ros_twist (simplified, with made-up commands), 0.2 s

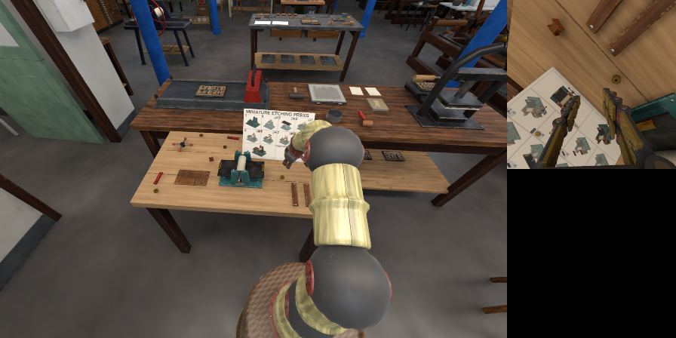R 599 -383 129, 38 -25 -89, -19 92 -34, 44. Base. Head -29 48. Camera 45 150 906, 58 -32 -75, -48 -88 0

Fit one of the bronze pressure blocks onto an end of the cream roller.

twist: {linear: {x: -0.089, y: -0.160, z: -0.045}, angular: {x: -0.01, y: 0.49, z: 0.50}}
gripper: {position: 0.044}
cmd_vel: {linear: {x: 0.000, y: 0.000}, angular: {z: 0.00}}
head: {pan: 0.00, tilt: 0.00}
